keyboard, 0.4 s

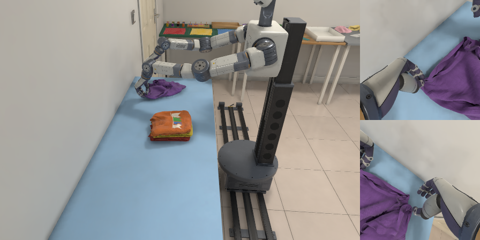R -200 723 1710, 6 100 -8, -100 6 -2, 40, tips 15 19 124, 21 74 125, 4 74 125, -12 74 122, -27 76 109. L -218 777 1491, 26 96 7, 94 -24 -24, 0, tips 16 -42 123, 22 -56 125, 4 -55 124, -12 -51 122, -28 -53 110. Base. Camera 816, 0 55 84, 100 -1 0

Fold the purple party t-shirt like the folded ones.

R> a1 r8 w2
